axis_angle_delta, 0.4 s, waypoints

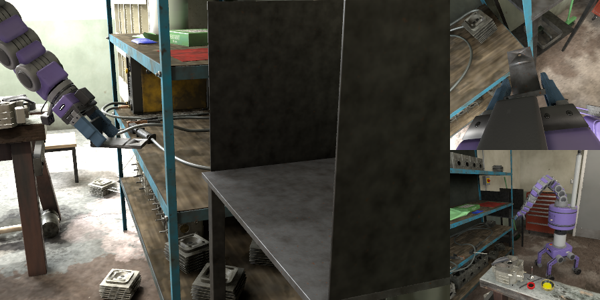R 532 -190 170, 23 -67 -71, -95 -32 0, 65. Base. Camera -318 -996 470, 83 47 -28, 49 -87 -1

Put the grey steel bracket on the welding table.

position: -0.3 -0.1 0.3; rotation: -0.68 -0.74 0.03 0.4; gripper: 5.5
base: -5.7 0.1 -3.0
